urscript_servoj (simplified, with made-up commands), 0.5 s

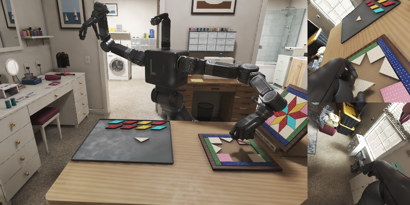R joints 133 69 -68 97 95 -115 29, 341 -392 475, 0 0 -100, 100 0 0, 96, tips 15 -12 123, 21 106 124, 4 106 125, -13 107 122, -28 104 102. L joints 100 110 -108 74 128 -73 -84, 231 646 53, 0 -1 -100, -77 64 -1, 20, tips 16 -22 106, 17 -71 108, 6 -43 70, -10 -41 63, -21 -39 56. Torso joints 293. Base. Camera 1059 851 514, -69 -63 -35, -67 74 1
right: servoj([2.3189, 1.2047, -1.1793, 1.6857, 1.6517, -2.0142, 0.5043])
right: rq_move(0)
right: set_thumb([0.015, -0.012, 0.123])
right: set_index([0.021, 0.106, 0.124])
right: set_middle([0.004, 0.106, 0.125])
right: set_ring([-0.013, 0.107, 0.122])
right: set_little([-0.028, 0.104, 0.102])
left: servoj([1.7461, 1.9160, -1.8779, 1.2949, 2.2367, -1.2678, -1.4688])
left: rq_move(202)
left: set_thumb([0.016, -0.022, 0.106])
left: set_index([0.017, -0.071, 0.108])
left: set_middle([0.006, -0.043, 0.070])
left: set_ring([-0.010, -0.041, 0.063])
left: set_little([-0.021, -0.039, 0.056])
set_torso([0.293])
set_base([0.000, 0.000, 0.0000])

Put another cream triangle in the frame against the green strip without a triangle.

left: servoj([1.7780, 1.7800, -2.0719, 0.9562, 2.3865, -1.4269, -1.8532])
left: rq_move(208)
left: set_thumb([0.016, -0.023, 0.106])
left: set_index([0.017, -0.068, 0.107])
left: set_little([-0.021, -0.039, 0.057])
